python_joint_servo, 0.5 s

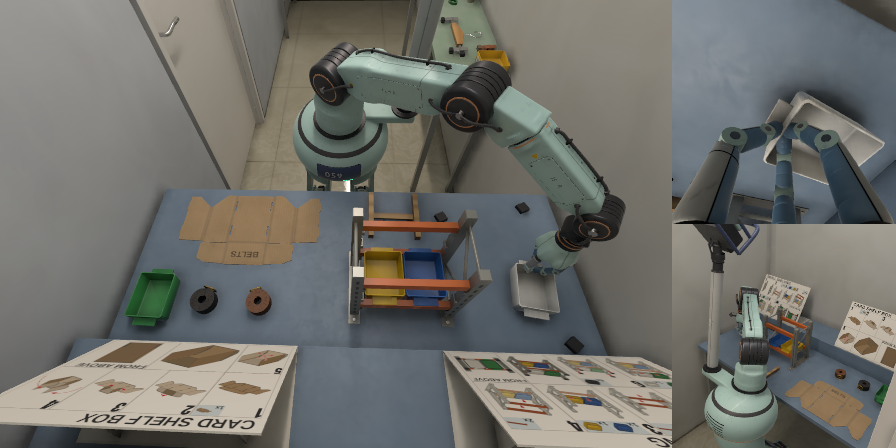R joints -52 62 53 -8 60 65, 384 537 49, 0 1 -100, 99 -16 0, 0, tips 0 -10 146, 5 3 145, -6 4 145. Torso joints 249. Base. Camera 738 30 842, -52 -3 -86, -3 100 -2
arm.servo_j([-0.911, 1.079, 0.923, -0.144, 1.040, 1.136])
arm.gripper.move(0.000)
arm.move_thumb(0.000, -0.010, 0.146)
arm.move_index(0.005, 0.003, 0.145)
arm.move_middle(-0.006, 0.004, 0.145)
torso.move(0.249)
base.move(0.000, 0.000, 0.000)

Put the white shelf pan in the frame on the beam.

arm.servo_j([-0.920, 1.018, 0.922, -0.141, 1.102, 1.134])
arm.gripper.move(0.023)
arm.move_thumb(0.000, 0.012, 0.132)
arm.move_index(-0.021, -0.012, 0.122)
arm.move_middle(0.019, -0.011, 0.123)
